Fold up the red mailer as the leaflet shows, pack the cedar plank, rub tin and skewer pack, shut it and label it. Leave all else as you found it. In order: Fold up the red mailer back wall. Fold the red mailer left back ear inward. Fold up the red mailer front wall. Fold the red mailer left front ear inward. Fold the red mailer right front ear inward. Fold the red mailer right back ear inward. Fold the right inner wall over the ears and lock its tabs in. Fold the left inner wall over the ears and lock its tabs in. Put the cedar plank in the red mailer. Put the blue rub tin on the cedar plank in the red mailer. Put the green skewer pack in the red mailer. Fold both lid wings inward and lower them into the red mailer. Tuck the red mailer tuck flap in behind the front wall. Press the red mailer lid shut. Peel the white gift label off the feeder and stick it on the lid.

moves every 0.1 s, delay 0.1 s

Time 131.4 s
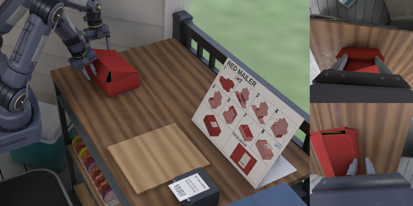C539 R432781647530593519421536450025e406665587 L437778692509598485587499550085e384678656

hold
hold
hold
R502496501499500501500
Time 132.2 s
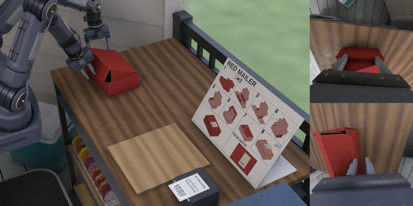C539 R432778647531593519421536451025e407664584 L437778692509598485587499550085e384678656

R504490502497500504500
R502494501498500503500
R501497501
hold
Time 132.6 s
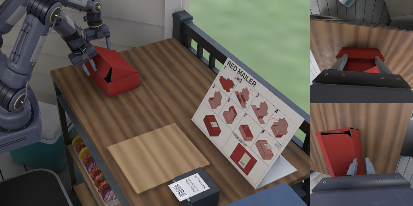C539 R433774647526595516419531449025e410665581 L437778692509598485587499550085e384678656

hold
R504500503499500502500
R508500505498500504500
R509501506497500505500
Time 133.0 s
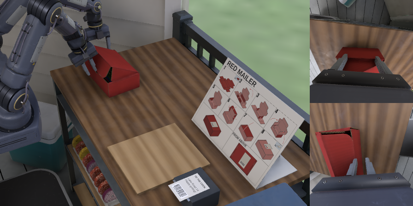C539 R434774648524596515419528449025e412666582 L437778692509598485587499550085e384678656

R509501506497500505500
R509502506497500505500
R508502505497500505500
R505501503
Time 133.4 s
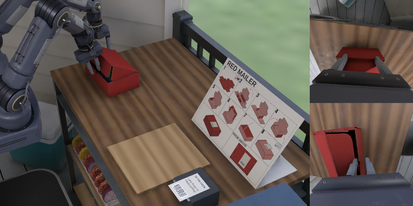C539 R437775650517598511417520448025e417670583 L437778692509598485587499550085e384678656

R502501501
R501505500500500500500
R500509500
R500511500
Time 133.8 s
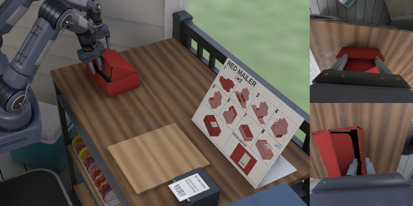C539 R438777651515598510417517448025e418671584 L437778692509598485587499550085e384678656

R500511500
R500507500
hold
hold
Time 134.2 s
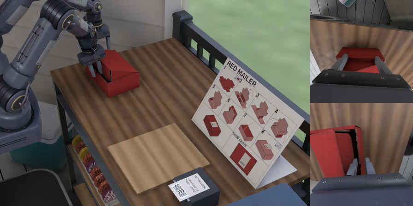C539 R438780651515598510417518448025e419672586 L437778692509598485587499550085e384678656

R500502500 L494498501501502501460
R500503500 L492483504502502502460
L493469505503500502460e492491486
L494461503505498502460e492491480
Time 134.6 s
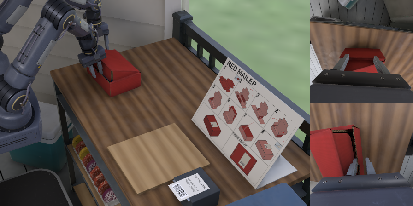C539 R438781651515598509417517448025e419672586 L435772693507599487587500549062e381676653

R499500499 L497464498505497502460e494494478
L500468492505497503460e498498474
L506481481503498502460e502502474
L511493471501499501460
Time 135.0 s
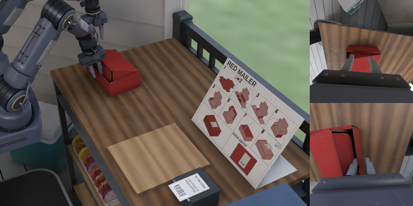C539 R438781651515598509417517448025e419672586 L436759690504600494585500553034e379674642

L513507469500500500466
L513516472500500500500
L505517483
L499514492
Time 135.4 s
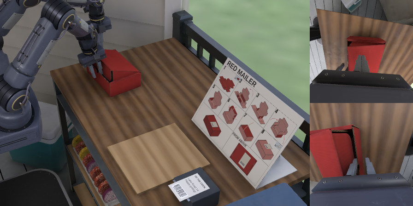C539 R438781651515598510417517448025e419672586 L440764679504600494585500553000e381677636

L495512497
L495511497
L496506498
R499498500
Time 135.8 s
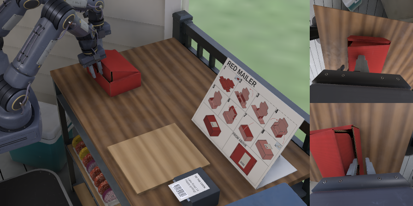C539 R438781651515598509417517447025e419672586 L439768678504600494585500553000e382677635

R498491499
R496483497 L498502499
R489479487501500499500 L497507498
R485479476502500497500 L495513498
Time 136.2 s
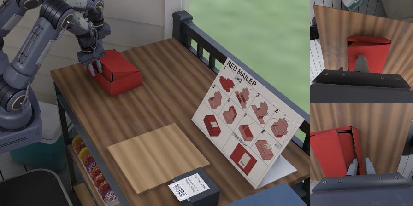C539 R436776648515598510417518448025e417669582 L439769677504600494585500553000e382677635

R495482467504500494500 L495515498
R508485462505500492500 L496515498
R516488461505501491500 L497515499
R517488462505500491500 L498514500
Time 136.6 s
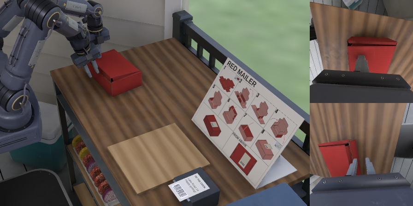C539 R438769633525595516419530449025e408661567 L437775677504600494585500553000e383679635

R517488461505500491500 L499512500
R516488463505500492500 L499511500
R509493478503500495500
R503497492
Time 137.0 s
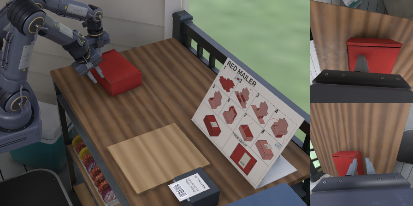C539 R444764619535591523423542452025e401658553 L437779677504600494585499553000e385680635

R500500500
hold
hold
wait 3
R499499501
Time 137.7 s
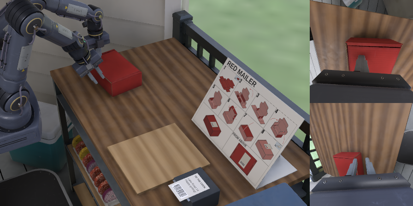C539 R444765619536591522423542452025e401658553 L437779677504600494585500553000e385681635

hold
hold
hold
R523498504506503498500
R548497507512505496500
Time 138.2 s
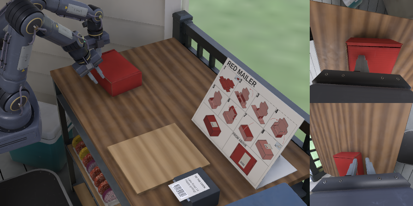C539 R448764620537590525423545454025e402659553 L437779677504600494585499553000e385681635

R558496505513505495500
R559495500512505494500
R558495493512505494500
R559495488511505493500
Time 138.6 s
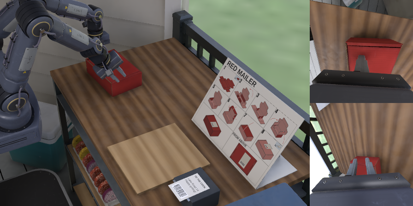C539 R473763620546581537424557469025e410662554 L437779677504600494585500553000e385681635

R558495482510505492500
R555496478509505491500
R551496473509504491500
R549496469508504491500
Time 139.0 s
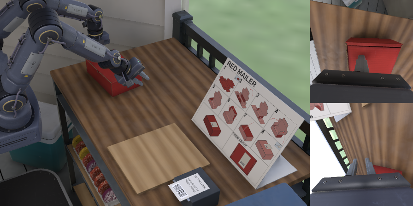C539 R497762611557569544430569483025e418668550 L437779677504600494585500553000e385681635

R546497464506504492500
R543497463505503492500
R541498457505503491500
R537498454505503491503e510520472
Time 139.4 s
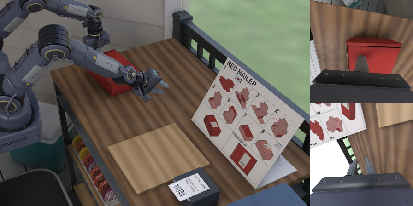C539 R516761594567558546438578493025e425676538 L437779677504600494585500553000e385681635

R531499453504503491500e508519474
R528500450503503491500e506517477
R524500448502502491500e504515481
R520501446502501492500
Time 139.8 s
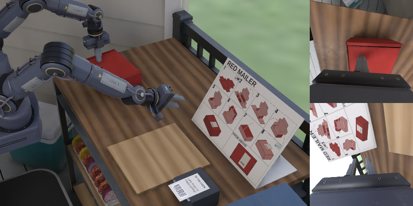C539 R529762573576546546449586498028e427683528 L437779677504600494585500553000e385681635

R516501444501501492500
R511502445500501492500 L499501501500500500510
R507502443500502492500 L499486504500500500506
R503503443500501493500 L499468511500499500514
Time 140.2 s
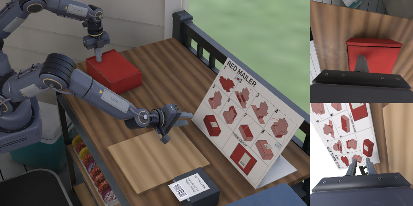C539 R534763548581537546458591500028e428689520 L437777677503600494585500553000e384680635

R498502443499500493500 L498464524501498501500
R494504443499500493500 L498472537503498502526
R491504443498500494500 L499478544504497502500
R487505445498500495500 L499481542503497502500
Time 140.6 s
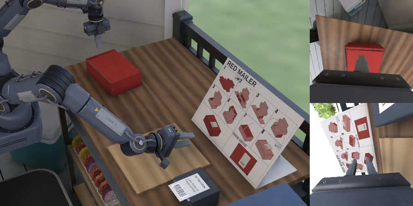C539 R533765524584530545467594498028e426695513 L438764691501600498583500556000e384678640

R482504445498500495500 L498488527502498501500
R479505447498500495500e491516478 L498496510
R476505448497499496500e489515478
R472506449497499496503
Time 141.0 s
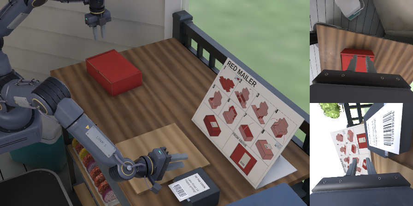C539 R524768500586526545473596494028e422701504 L437761698500600500582500557026e385679644

R470505453498499497500
R466506453497499497500 L499500500
R464504454497498497500
R466506461498498498500
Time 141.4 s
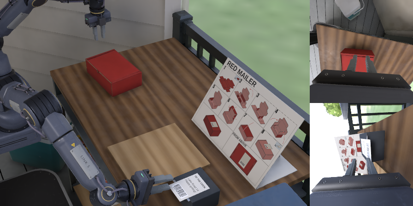C539 R510770480586524545478597490031e417706496 L437761698500600500582500557026e385679644

R487513482501499496500
R508519501503500493500
R513514508
R505505504
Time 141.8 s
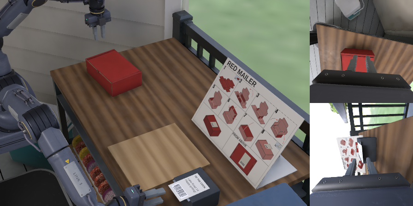C539 R509777477587518547484598492031e417716493 L438761698500600500582500557026e385679644

hold
hold
hold
hold
R506500504500500500497
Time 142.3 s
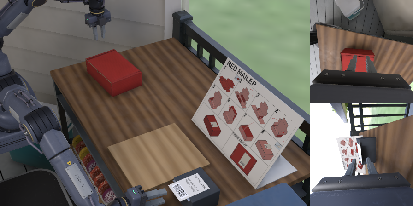C539 R509777476587518547484598492031e417716493 L438761698501600500582500557026e385679644

R512501508500500500496
R515502510
R515501510500500499497
R515500510
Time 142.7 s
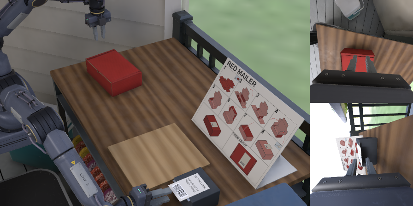C539 R515778480587518547484598492024e420718495 L438761698500600500582500557026e385679644

R514499509500500500500
R509498506
hold
hold
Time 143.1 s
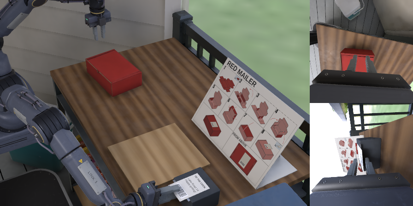C539 R520778482587518547484598492024e423719496 L438761698500600500582500557026e385679644

R498499500500500500476
hold
hold
hold
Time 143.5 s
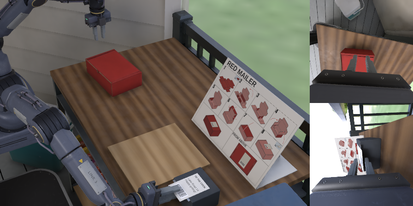C539 R520778482587518547484598492007e423719496 L437761698500600500582500557026e385679644

hold
R498501501
hold
hold
R499495501
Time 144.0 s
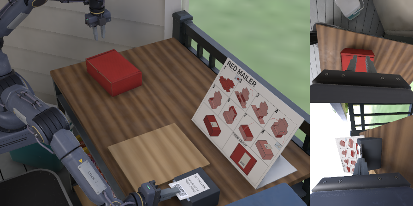C539 R520777482587517547485599492000e423719496 L437761698500600500582500557026e385679644

R499489501
R500483502
R499481503
R497472508e493477503
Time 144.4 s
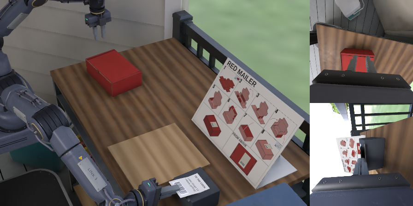C539 R521773483587518547484598492000e422714497 L437761698500600500582500557026e385679644

R494463517
R490469533500499500500
R486484547500498500500
R485495552
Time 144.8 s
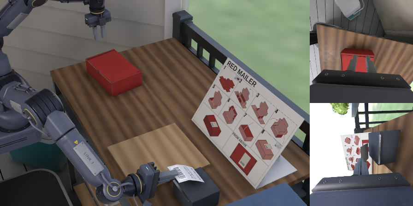C539 R518761493586518547484598492000e418699501 L437761698500600500582500557026e385679644

R485498553499498501500
R484498553
R484497554500498500500
R484498554500498500500e493484510
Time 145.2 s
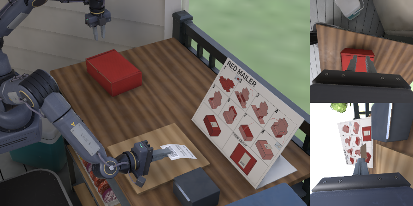C539 R512760515585519549484598491000e415688507 L438761698500600500582500557026e385679644

R485498554500498501500e494486510
R484498553500498501500
R484498554
R484498555499498500500
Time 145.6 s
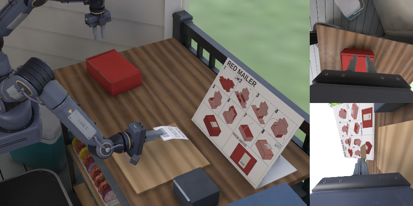C539 R506760538584520551483598490000e413682512 L437761698501600500582500557026e385679644

R484498553499498501500
R484498553500498501500
R485497552500498500500
R485498554
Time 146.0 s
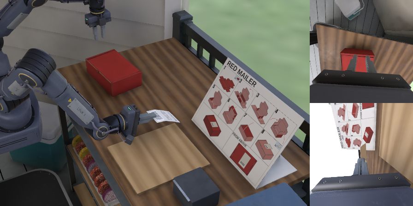C539 R500760561583521552482598489000e415679517 L437761698501600500582500557026e385679644

R484498555499498501500
R484498553
R484497554500498500500e515502515
R484498553e517504516
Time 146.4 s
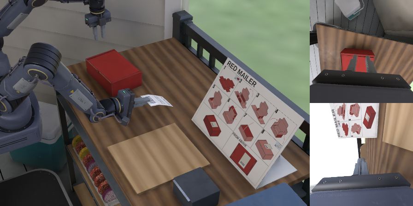C539 R494759584581522554482598488000e420679524 L437761698501600500582500557026e385679644

R483498551500499501500e518504521
R479499552
R475500550500499500500
R472502546
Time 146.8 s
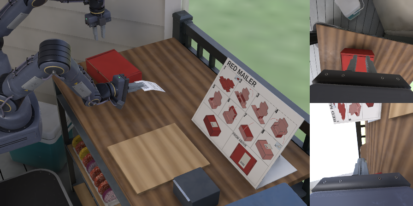C539 R487759606580523555481597488000e428680534 L437761698501600500582500557026e385679644

R469502546
R468502545e520512536
R467503544e519514538
R466503545e518515544
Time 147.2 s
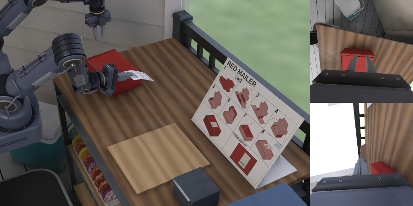C539 R474760626580522556481597488000e436685550 L437761698501600500582500557026e385679644

R467503544e514514547
R467503544e511515550
R467503544e507516550
R467502544e502516551
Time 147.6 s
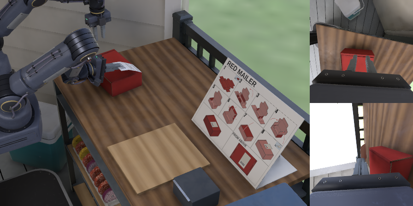C539 R461762645580523556481597487000e441691571 L437761698501600500582500557026e385679644

R468503541e498515548
R480501525e498509529
R492500509
hold
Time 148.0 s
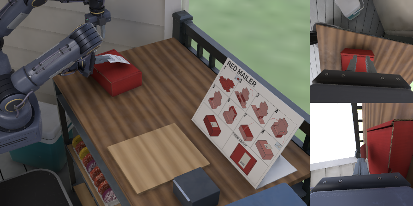C539 R450763659580522556481597487000e441695584 L437761698501600500582500557026e385679644

hold
hold
hold
R500499499
hold
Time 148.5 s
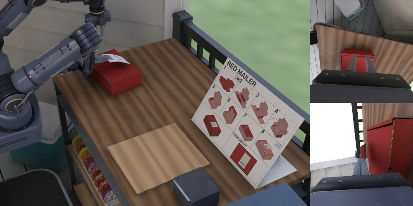C539 R450763659580522556481597488000e441695584 L437761698501600500582500557026e385679644

hold
R499499499
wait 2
R498504499 L514502482
R497510499 L529505465e509511487
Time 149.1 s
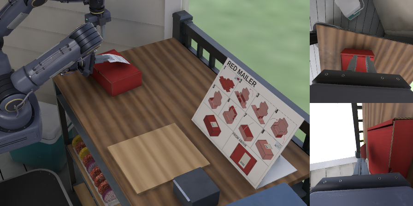C539 R451763659580522556481597488000e441696584 L438761697501600500582500557026e386680643

R497513498 L536506455
R497513498 L535506456
R496512497 L534506458
R495513497 L533509459
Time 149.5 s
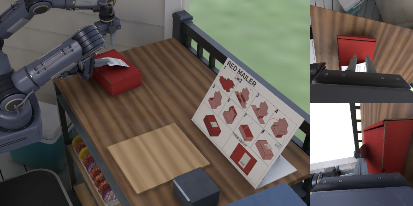C539 R450769658580522556481597488000e442700588 L453764679500600500582500557026e390687635

R495513498 L525523468
R496512498e504513505 L516535480
R497507499e504509501 L507530491
L501516498
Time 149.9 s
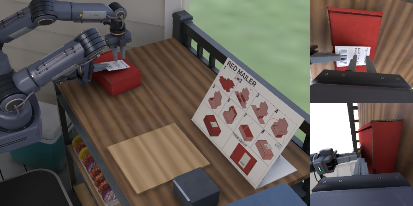C539 R448774657580522556481597488000e443705590 L463775667500600500582500557026e395696632

L498508500
L498508501
L499507501
hold
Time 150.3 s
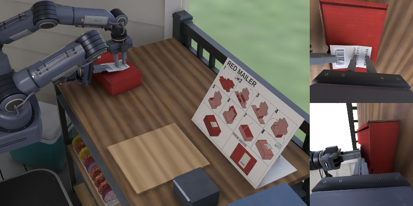C539 R448775657580523556481597487000e444705590 L463778667500600500582500557026e396697632

hold
R499500500500500500500
hold
hold
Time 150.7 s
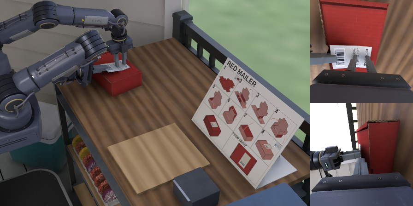C539 R448775657580524555480597487000e444705590 L463778667500600499582500557026e396697632

hold
R500498500501500499510
R500498500501500499509
hold
